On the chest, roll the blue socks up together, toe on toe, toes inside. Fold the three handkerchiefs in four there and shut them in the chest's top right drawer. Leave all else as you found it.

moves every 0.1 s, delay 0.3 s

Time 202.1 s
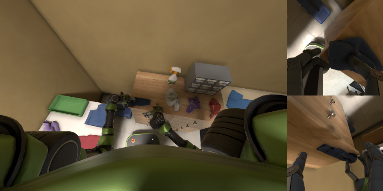C563 R516693315468585542424503435126t500425645i512574646m488574647e583645222 L469706335516598509586481548062t500538645i512460647m488457647e443654235

L497500497497500505500
L496500497498500504500m500502500
L496499498498500503500
L497499498498500503500
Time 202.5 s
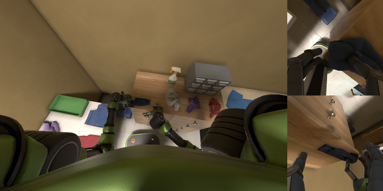C563 R515693315468585542424503435126t500425645i512574646m488574647e583645222 L468706334508600504587491548059t500538646i512462647m488461647e443654237

L498499498
hold
hold
hold
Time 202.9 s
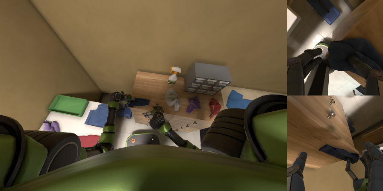C563 R516693315468585542424503435126t500425645i512574646m488574647e583645222 L467706334504600502587496548059t500538646i512462647m488463647e443654238

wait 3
L500493500t500499500
L501487500t500494499i500504499m500504499
L502482501t500499500i500501500m500501500
L504482501500502501500i500501500
L509484500499507504500
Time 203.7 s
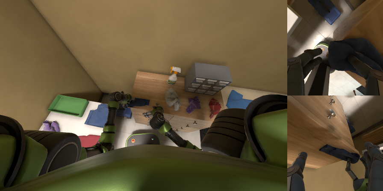C563 R516693315468585542424503435126t500425645i512574646m488574647e583645222 L466706333503600501588496548059t500538646i512462647m488463647e443654238

L515487500497512507500
L521491499496516508500
L523494500496517509500
L521499502497516508500
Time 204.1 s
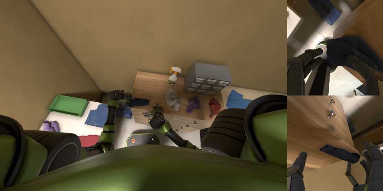C563 R516693315468585542424503435126t500425645i512574646m488574647e583645222 L468700334502600501588497547056t500537645i512464646m488464647e443654240

L516502505498514507500
L510504504498510505500
hold
hold
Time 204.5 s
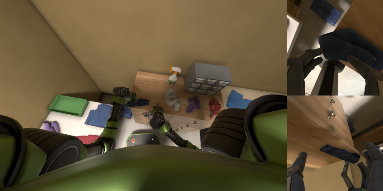C563 R515693315468585542424503435126t500425645i512574646m488574647e583645222 L474698334493600498595508530056t500537645i512464646m488464647e444654246

hold
hold
L500502500500498499500t500501500i500499500
L499504500500497499500
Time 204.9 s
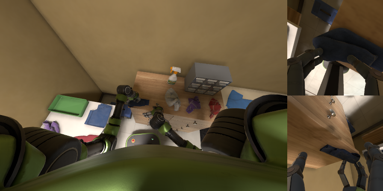C563 R515693315468585542424503435126t500425645i512574646m488574647e583645222 L476699335488599497597513522056t500537645i512464646m488464647e445653250

L499506501500495500500
L498508500500494500500
L499508500500494500500
L499509501501494500500
L499508501501494500500
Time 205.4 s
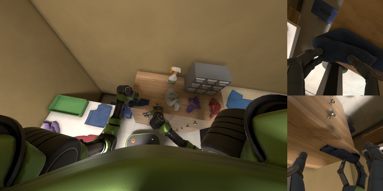C563 R515693315468585542424503435126t500425645i512574646m488574647e583645222 L476700336489599497596512524057t500538645i512464646m488464647e445653250

L498507501501495500500
L499505500
L499503499500498500500
L500501499
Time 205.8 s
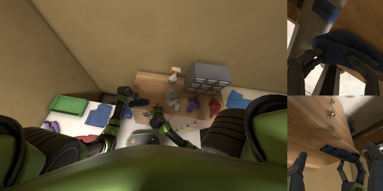C563 R515693315468585542424503435126t500425645i512574646m488574647e583645222 L476703336489599496594512531057t500538645i512464646m488464647e445654249

hold
hold
hold
L500500499
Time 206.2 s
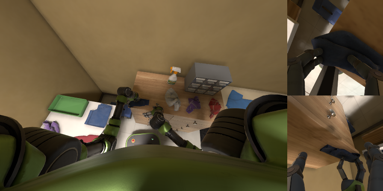C563 R515693315468585542424503435126t500425645i512574646m488574647e583645222 L476705336489599496593512534057t500538645i512463646m488464647e445654249

L499501499
L499503499
L499504499
L500504499
L500504499
L500504499
L500504499
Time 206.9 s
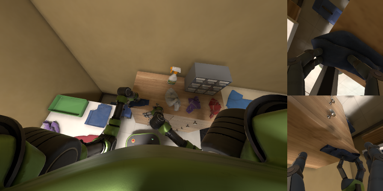C563 R515693315468585542424503435126t500425645i512574646m488574647e583645222 L476705336489599496593512534057t500538645i512463646m488464647e445654249

L500505499
L500499499
hold
L499499499
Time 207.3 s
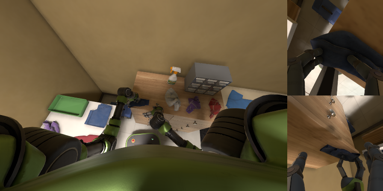C563 R515693315468585542424503435126t500425645i512574646m488574647e583645222 L476706337489599496593512534057t500537645i512463646m488464647e445654249

hold
hold
hold
Li500501501
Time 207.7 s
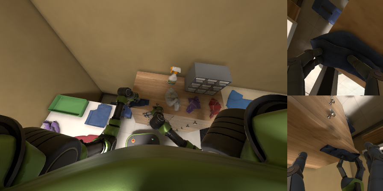C563 R515693315468585542424503435126t500425645i512574646m488574647e583645222 L476706337489599496593512534057t500537645i512463646m488464647e445654249

L500501499t500501501
L500502499
hold
L499503499
Lt500502500
Li500500499
hold
Lt500502500
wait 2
Lt500496500i500505500m500505500
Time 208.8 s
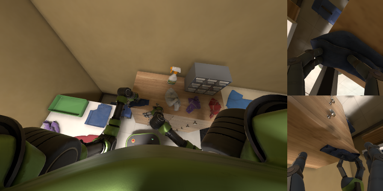C563 R515693315468585542424503435126t500425645i512574646m488574647e583645222 L476706337489599496593511534056t500537646i512464647m488464647e445654249

Lt500495500
Lm500505500
Lt500495500i500505500m500505500
L499503499t500495500i500505500m500505500
L499503498499500501500t500495500i500505500m500505500
L499503498499500502500t500495500i500505500m500506500
Lt500496500i500505500m500505500
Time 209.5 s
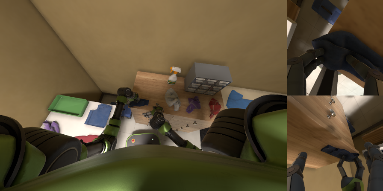C563 R515693315468585542424503435126t500425645i512574646m488574647e583645222 L476707337489599496593511534048t500533645i512468646m488469647e445654249

L500502499499500503500t500496500i500505500m500506500
L500502499499500503500t500496500i500505500m500506499
L500503499498500503500t500496500i500505500m500506499
L499503499498500503500t500496500i500505500m500505500
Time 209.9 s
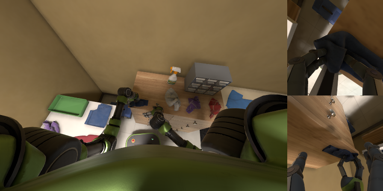C563 R515693315468585542424503435126t500425645i512574646m488574647e583645222 L476707337488599496593513534037t500528645i512473646m488474647e445654249

L499503499498500504500t500496500i500505500m500505500
Li500505500m500505500
L499502498498500504500t500497501i500505500m500505500
L499502498498500504500t500497501i500505500m500505500
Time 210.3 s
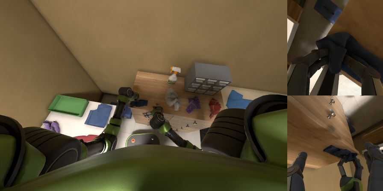C563 R515693315468585542424503435126t500425645i512574646m488574647e583645222 L476707337486599495593515534028t500523645i512478647m488480646e446653251

Lt500497501i500505500m500506500
L499503499499500503500t500496501i500506500m500506500
Lt500495500i500506499m500507499
Lt500495500i500507499m500507499
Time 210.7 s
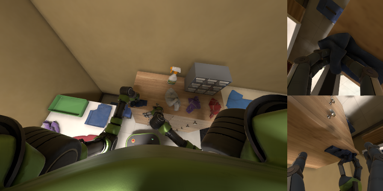C563 R515693315468585542424503435126t500425645i512574646m488574647e583645222 L476707337482598493592519533020t500519645i512482647m488484647e446653252

Lt500497500i500507499m500508499
Lt500500499m500508499
L499502498t500496499i500504499m500506498
Lt500487496i500510496m500512495
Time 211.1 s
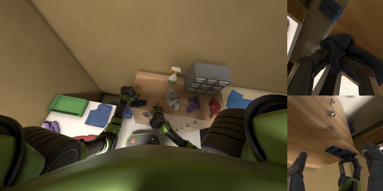C563 R515693315468585542424503435126t500425645i512574646m488574647e583645222 L476707337480598493592522533012t500515646i512485647m488487648e446653253

Lt500480492i500516493m500517492
Lt500478489i500518491m500519490
Li500518492
Lm500519491
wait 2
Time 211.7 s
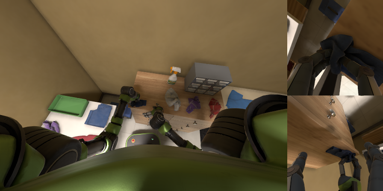C563 R515693315468585542424503435126t500425645i512574646m488574647e583645222 L476707336479598492592522533008t500513645i512487647m488489648e447653252

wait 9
L500497499
L501492500
L502486500
L503483500
L505481500
L506480501500500501500
L507479501
